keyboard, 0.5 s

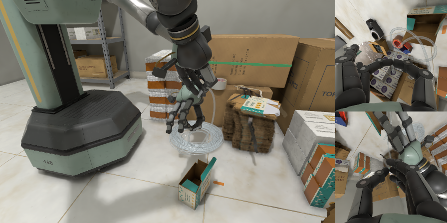R 85 142 425, 34 84 43, -58 -17 80, 0, tips 0 -13 145, 23 -2 145, 0 3 148, -23 1 146. L 68 294 441, -2 78 -62, 70 45 55, 0, tips 0 13 130, 23 -77 145, 0 -3 133, -23 -77 145. Camera 603, -1 46 89, 100 3 0

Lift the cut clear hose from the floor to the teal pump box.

R> d8 f7 s5 k6 q4 j5 L> d5 f15 s1 k2 e10 l8
